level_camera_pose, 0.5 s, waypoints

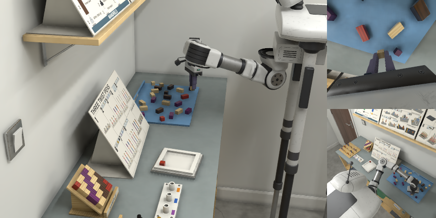R 160 865 2116, 0 100 -1, -39 1 92, 18. Base. Camera 1780, 0 43 90, 100 -1 0
R540716779500600499461501592018 B500500500

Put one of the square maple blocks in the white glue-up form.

R533713732501600499441501581000
